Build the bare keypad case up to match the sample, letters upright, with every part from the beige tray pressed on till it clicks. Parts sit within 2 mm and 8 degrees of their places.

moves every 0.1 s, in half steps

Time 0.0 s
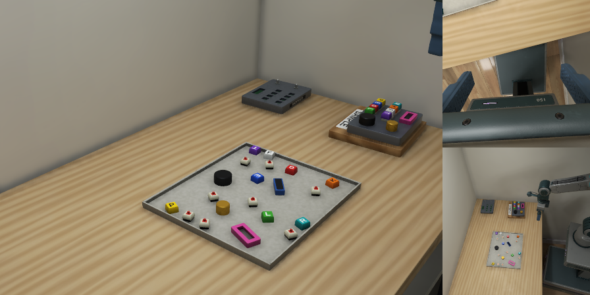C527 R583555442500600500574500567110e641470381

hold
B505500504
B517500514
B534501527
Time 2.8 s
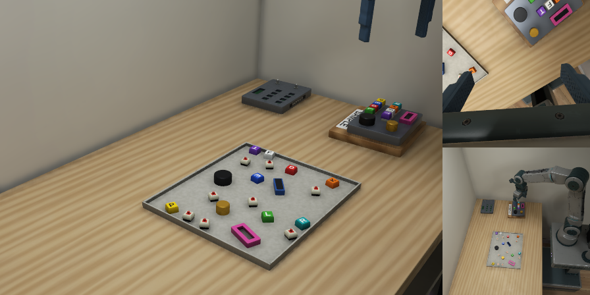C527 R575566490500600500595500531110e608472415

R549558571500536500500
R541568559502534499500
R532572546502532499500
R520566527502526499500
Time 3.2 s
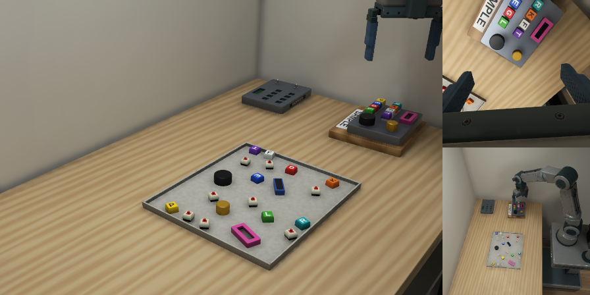C527 R583580502500600500600500507110e602477428

R512556514500520500500
R505532504501512502500
R501512502
hold
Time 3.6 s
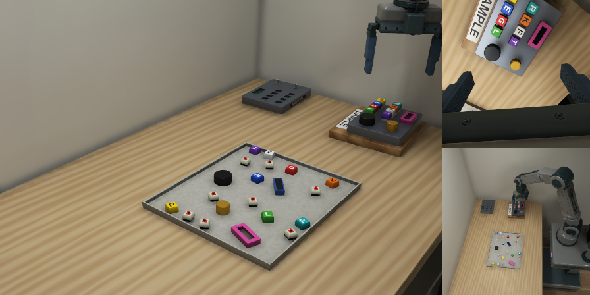C527 R584586503500600500600500500110e600479432

hold
R483500518507504500474
R469500540516510499500
R453502560519516497500
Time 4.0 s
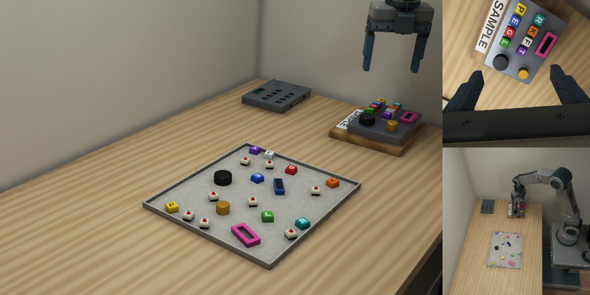C527 R579586508500600507600500495084e598479433

R443504571519520497500
R437506579519520497500
R435508583519520497500
R435510583519522497500
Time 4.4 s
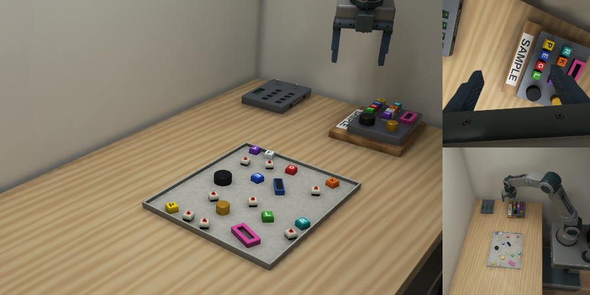C527 R566587525505598520598499480084e587486439

R435512583519522497500
R436514580520522494500
R436518580520522494500
R436522580520522494500
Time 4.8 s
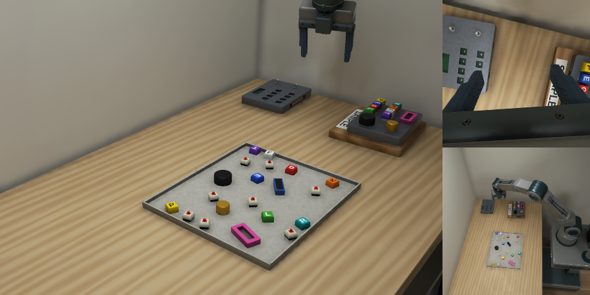C527 R552590541512594532593500464084e573498446

R438526581519520492500
R441532577518520491500
R443536573518520491500
R452540562518518491500
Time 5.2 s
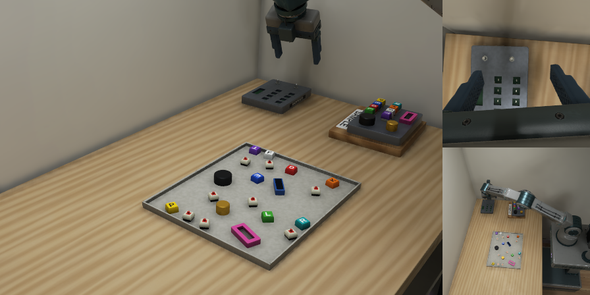C527 R540597557524588540587499451084e560519455

R464542547516514492500
R478538529511510495500
R489532517506508498500
R497518507
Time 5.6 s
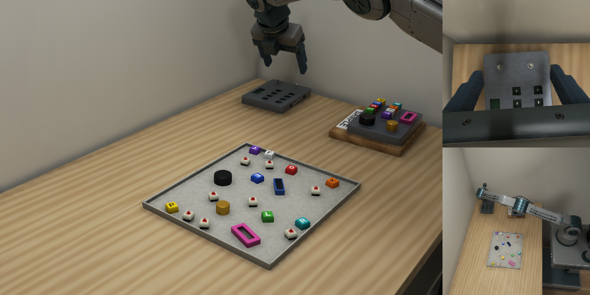C527 R535604562530585544583500444084e555534460

R499508503500502500500
hold
hold
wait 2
R503498501
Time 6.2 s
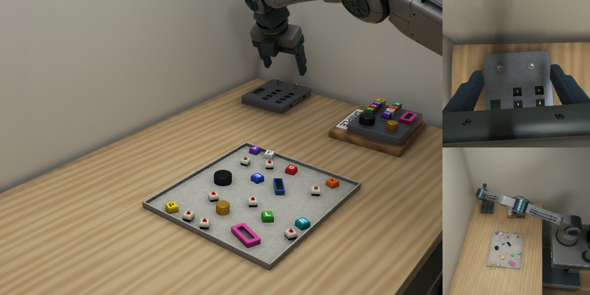C527 R535605563530585544583500444084e555536460

hold
hold
hold
R507518510
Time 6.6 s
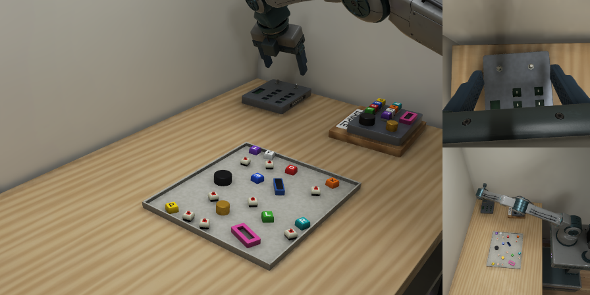C527 R536605563530585544583500444084e556535460

R510534520500502500500
R511544521
R507538517
R504526509
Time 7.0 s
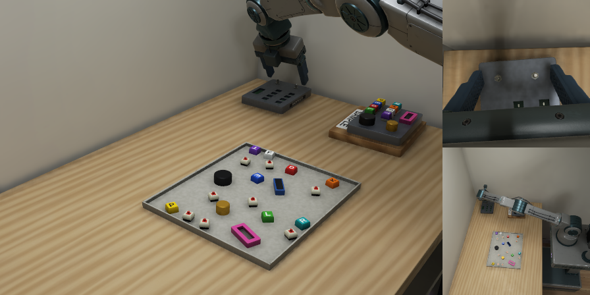C527 R538613567530585543582500443084e557542464

R503518505
R500508500
hold
hold
hold
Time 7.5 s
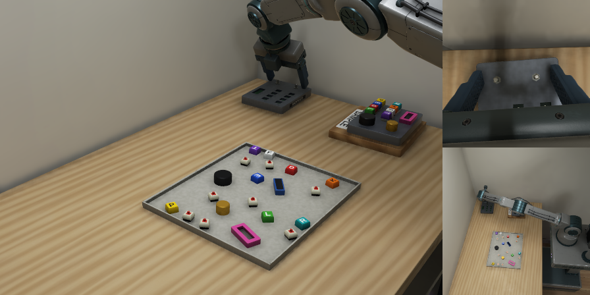C527 R538614567530585544582500443084e557544465

R500500500500500500494
hold
R500500500500500500494
hold
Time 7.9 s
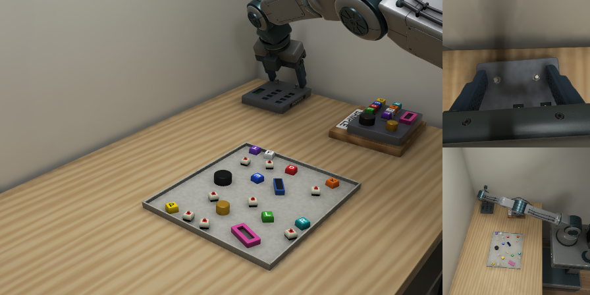C527 R538615567530585544582500443073e557544465

R500498500500500500494
hold
R500500500500500500494
hold
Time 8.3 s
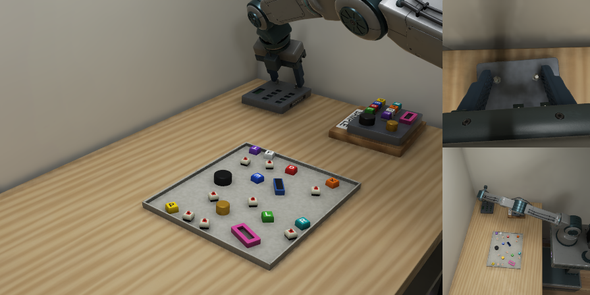C527 R538614567530585544582500443061e557544465

R500500500500500500494
hold
R500500500500500500494
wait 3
R497500492
R496500483
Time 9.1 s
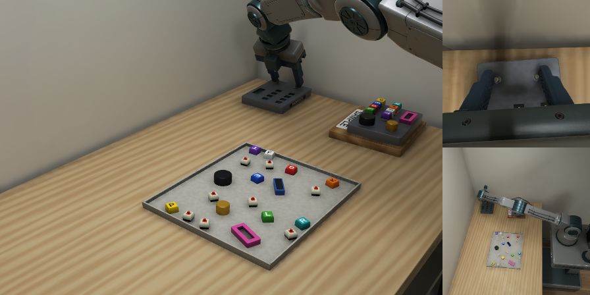C527 R538614567530585544582500443058e557543465

R491500465
R485500448
R477500429
R472498420
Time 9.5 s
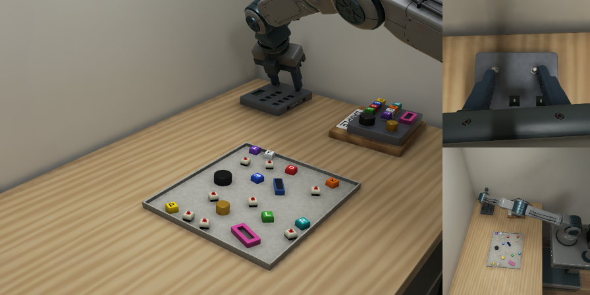C527 R536615558530585544583500444052e552537457

R474498419500500500494
R484500443
R495500474500502500494
hold
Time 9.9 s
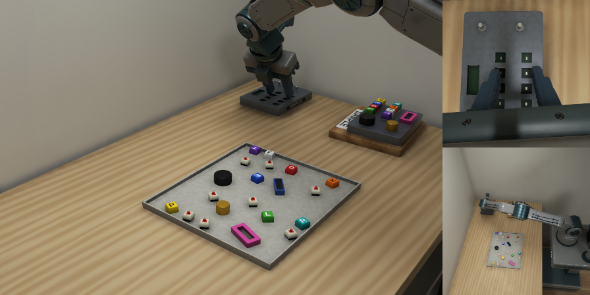C527 R532614546530584544583500444039e547530448

R504502502497500499494
hold
R501500502500500500494
R500500500
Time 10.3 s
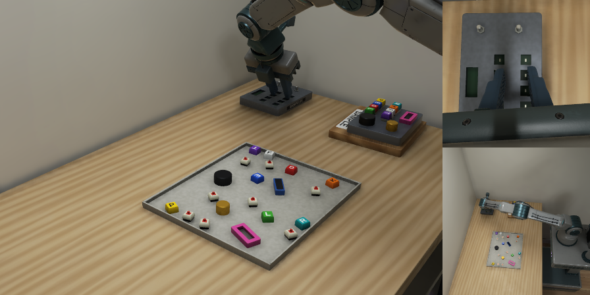C527 R532615547530585544582500443027e548530448

R499500498500500500494
hold
R500498500500500500494
hold
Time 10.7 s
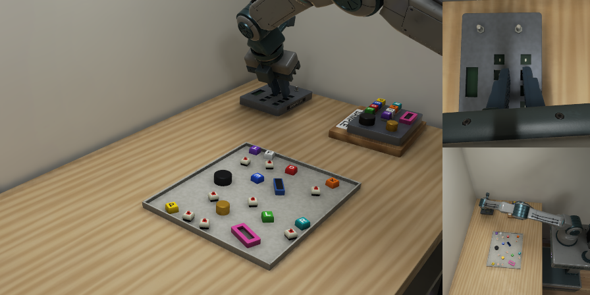C527 R532615546530585544582500443015e548530448

R500500500500500500494
hold
R500500500500500500497
hold
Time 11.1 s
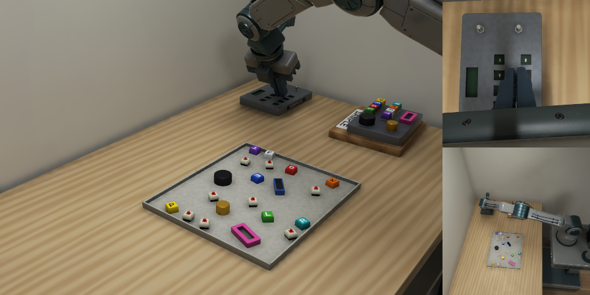C527 R532615546530585544582500443002e548530448

R499500498500500500523
R492500495500504500500
R485500491500508500500
R482500490500510500500
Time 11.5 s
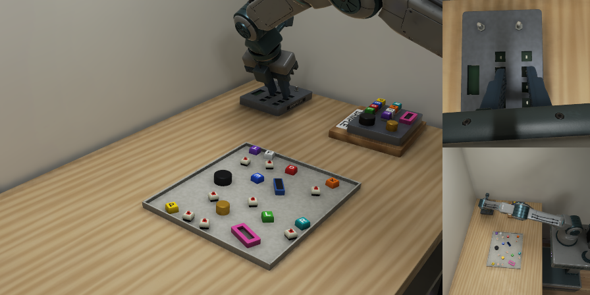C527 R531615546531585543581500441025e547531448

R486500493500510500500
R492500495500508500500
R499502498
R500504500
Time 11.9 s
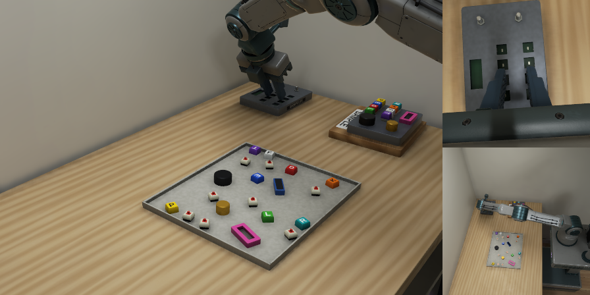C527 R529615544534585541577500437025e546534448

R503508501
R501510502
R500508500
R500504500
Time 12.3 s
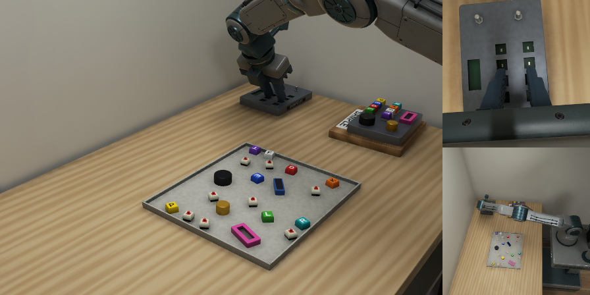C527 R529616545534585541578500437025e546535448

hold
hold
R500500500500500500475
hold
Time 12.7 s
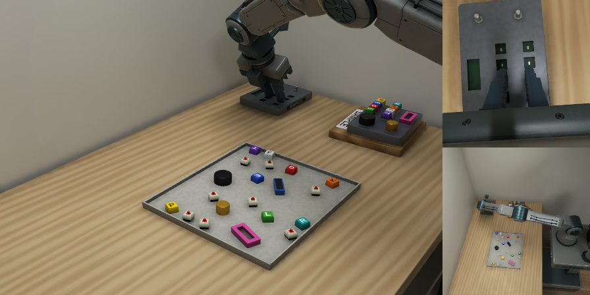C527 R529617545534585541578500437021e546535448

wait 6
R497500499
hold
hold
R495500492
R493500486
R490500473
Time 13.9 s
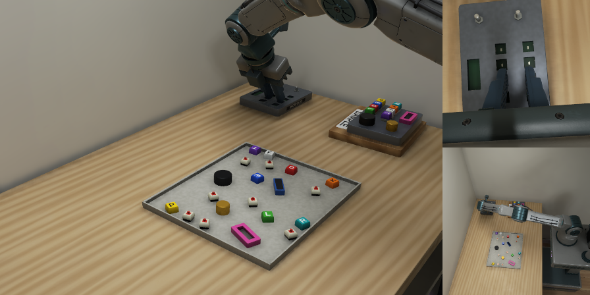C527 R529617544534584542578500437021e545534447

R486500461
R482500447
R478500438
R477498432
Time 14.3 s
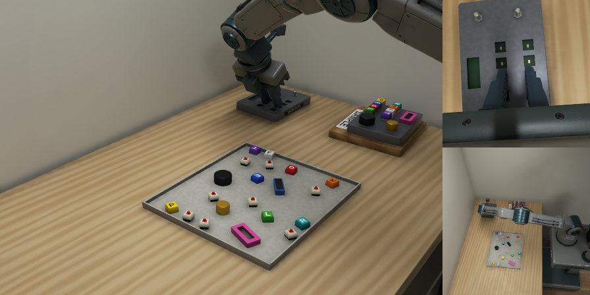C527 R526617534534584542577501437021e543531441

R476498427
R476498427
R477500429
R478500430
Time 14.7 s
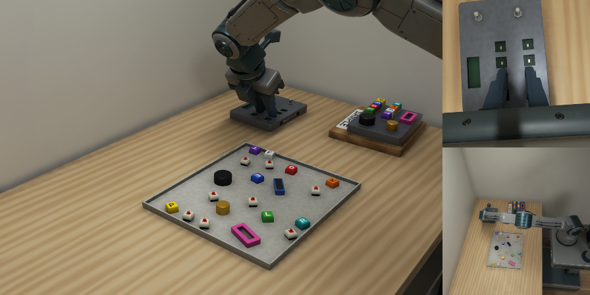C527 R522617521533584542578501437021e540526430

R481500434
R482500443
R484500453
R489500464
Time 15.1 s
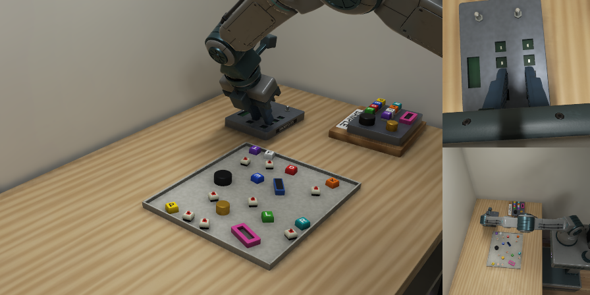C527 R519617512533585542578500437021e538524423

R492500474
hold
R495500489
hold
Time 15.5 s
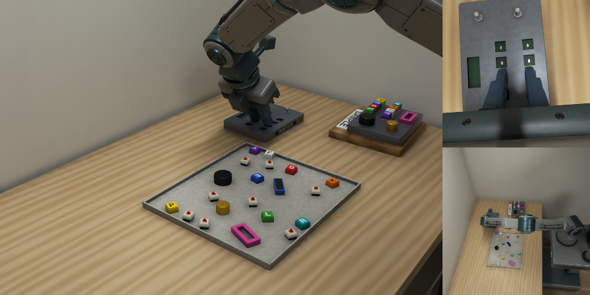C527 R519617510534584542577500437021e538523421

hold
R497502495498500501510
R497502495498500501504
hold
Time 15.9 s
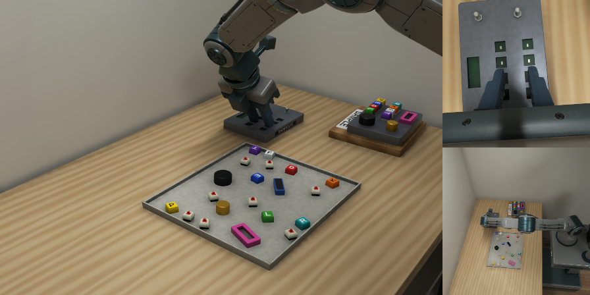C527 R519617510534585542577500437026e538523421

hold
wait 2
R498492497495500503500
R498478497492498505500
R499452496489488509500
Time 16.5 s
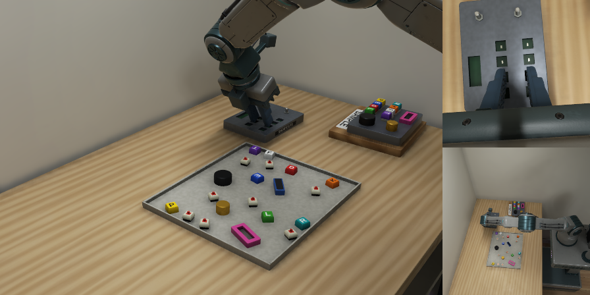C527 R519615509532586539578500437025e539521422

R502434492488478508540
R503422483490470507540
R504424473490468507540
R506426465490466507540
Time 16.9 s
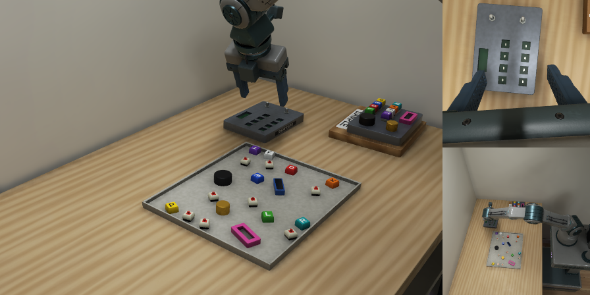C527 R519600506520590538589500454077e550505420

R509428458489466505533
R510434450488466503500
R509438444488464503500
R510444439489466502500
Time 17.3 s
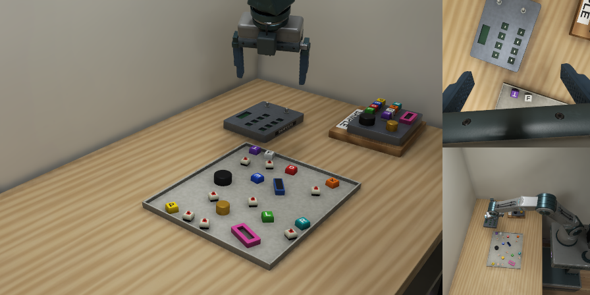C527 R521586496507594534597500478110e565490416

R511448436488466500500
R513454432488466500500
R513458429487466502500
R512460427486466500500
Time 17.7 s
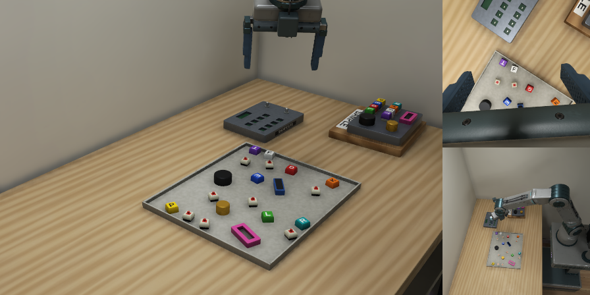C527 R524576482499596527600501502110e580480411

R511464426487466499500
R513468425488466496500
R513472422488464496500
R512474420488464496500
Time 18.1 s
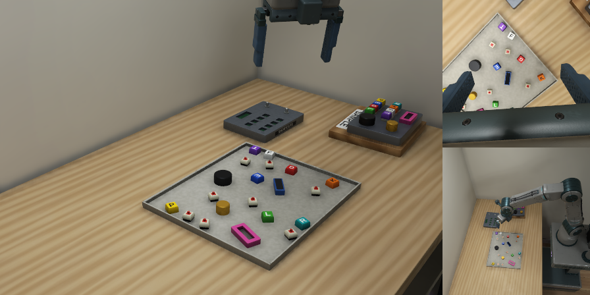C527 R527569466495598518596500528110e592474407

R512478420488466496500
R515480421488466496500
R515484421488466493500
R514484419488466493500
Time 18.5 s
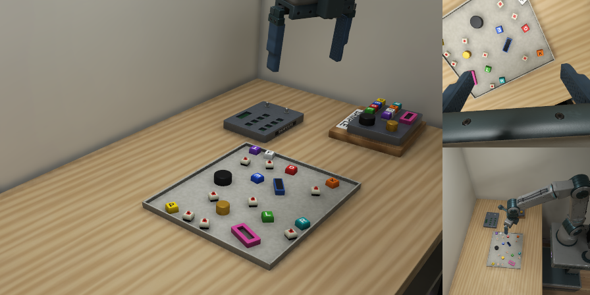C527 R530565449495599509586500551110e602472403

R514488419488466493500
R514490419490464492500
R514494419490466492500
R512496427494470494500
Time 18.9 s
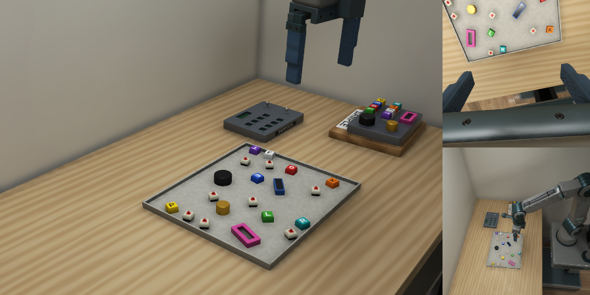C527 R533563432499600501571500571110e608470401

R511498440498474497500
R508498464500484500500
hold
hold
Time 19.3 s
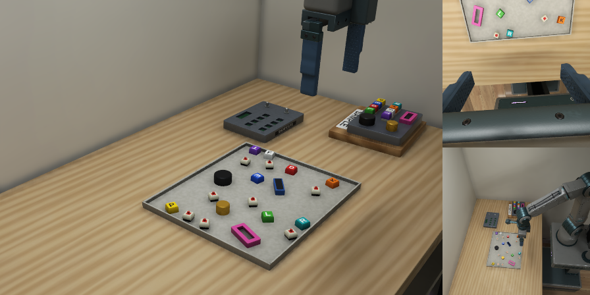C527 R535563424500600500561500579110e612470399

hold
hold
R488502525500498500460
R473504551500496500460
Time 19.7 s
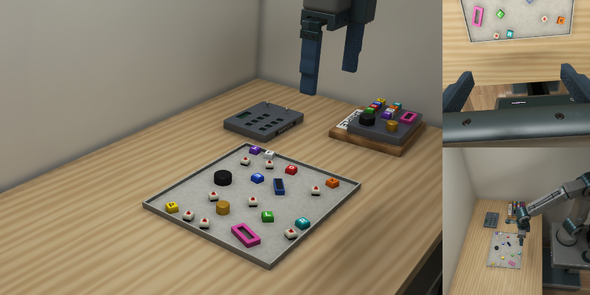C527 R534563425500600500561500579105e610470400

R459514577499496498460
R454522590500494500460
R451534597500494500460
R451542594501494502474
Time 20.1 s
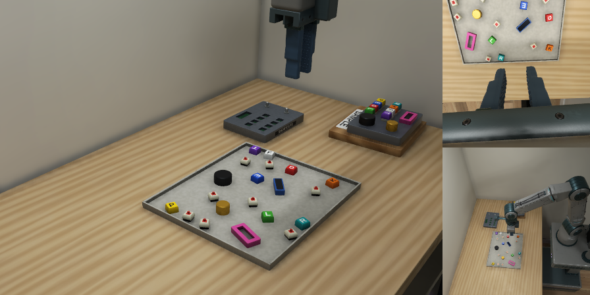C527 R525567443500600500558500582025e595473405

R454554590501494502500
R457564583501494502500
R461576576500494500500
R464586569501492502500e424550545
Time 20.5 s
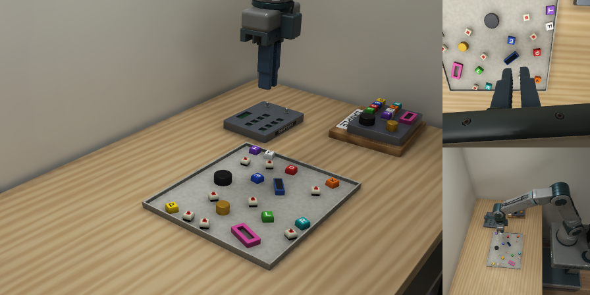C527 R515580460501600499554500584009e577481414

R471594557501492502500
R476598544501494502500
R484592530501494502500
R490582518
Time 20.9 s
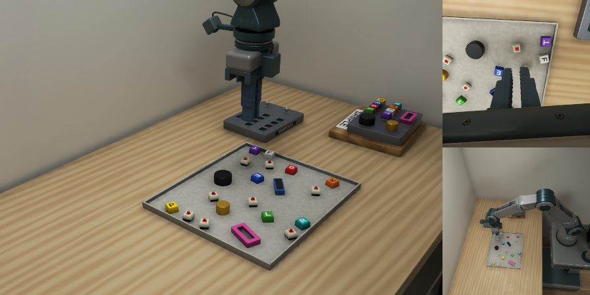C527 R510600470501600499550500587009e565492423

R495564508501496502500
R498546501
R500524500
hold
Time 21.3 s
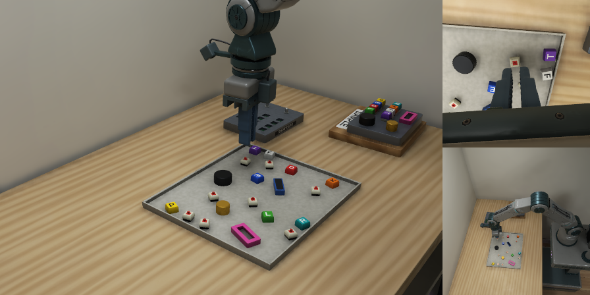C527 R509610471500600500548500588009e561497426

hold
hold
R499518498
R498536497500498500500
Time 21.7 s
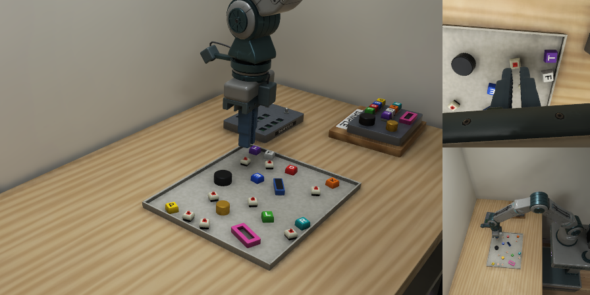C527 R509612471500600500548500588009e560497427

R498542497
R497534499
R500526500
R501516502
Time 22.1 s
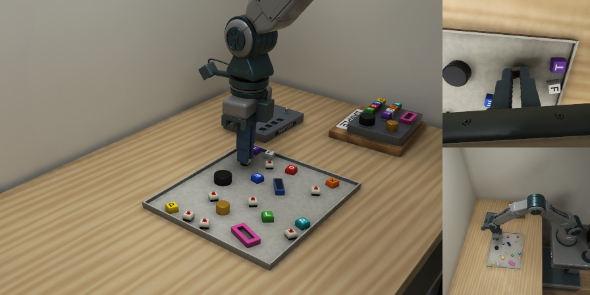C527 R509618471500600500547500588009e557501428

hold
hold
R500508500499500498491
hold
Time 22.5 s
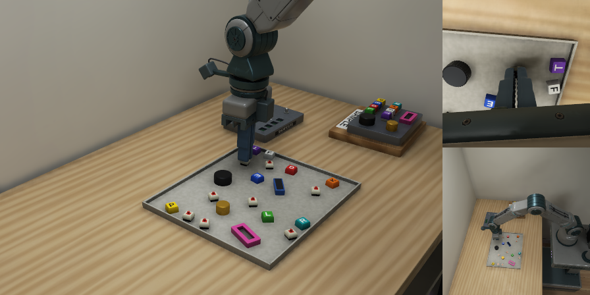C527 R509618471500600500547500588003e557501429

hold
R502508499
hold
R502508499500500500500
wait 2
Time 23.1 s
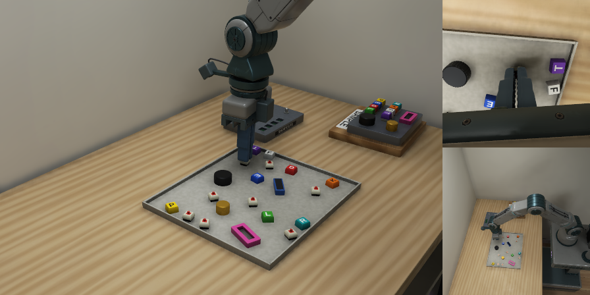C527 R509618471500600500547500588003e557501429

R503484501
R504460507500502500500
R510440534500506500500
R517438563500508500500
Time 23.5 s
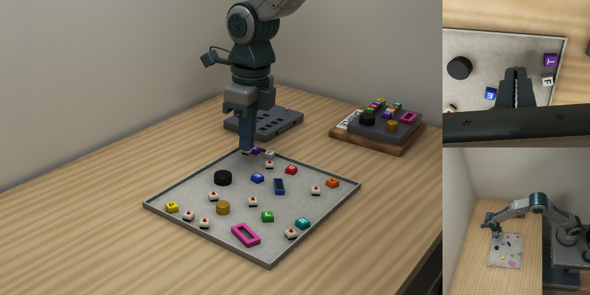C527 R510611473500600500549500587003e560498428

R522458588500510500500
R526480598500510500500
R529496603500510500500
R530500605500510500500
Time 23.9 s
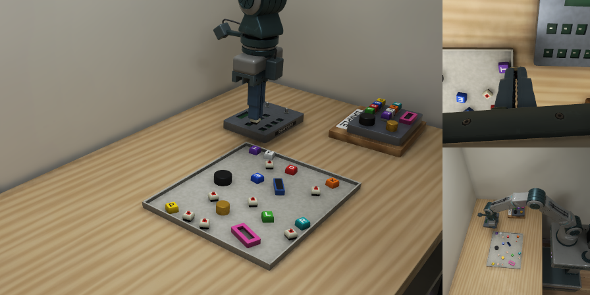C527 R514606493500600500555500584003e563500437

R529500603500512500500e499538553
R527500600500510500500
R521504587500508500500
R519506573500508500500
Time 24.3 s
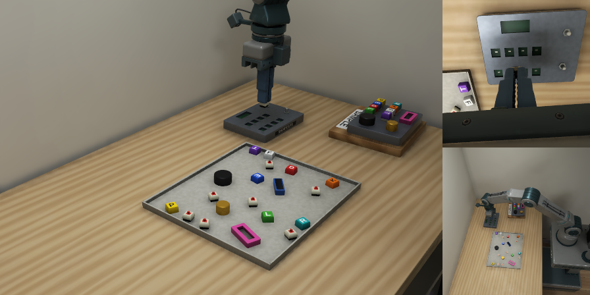C527 R520606513500600499561501579003e563509449

R515516548
R508522523503504501500
R500516507
hold
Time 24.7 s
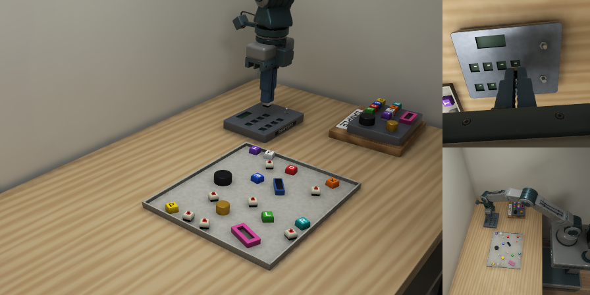C527 R521609520500600500563500577003e563513453

R500500500
hold
R503502501
R502516499
R502530499500502500500
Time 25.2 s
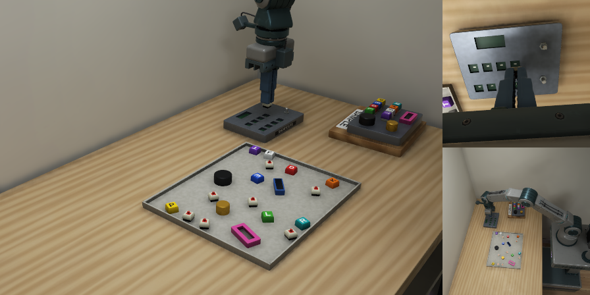C527 R522610520500600500563500577003e563513453

R500528500
R500514500
R500508500
R500510500
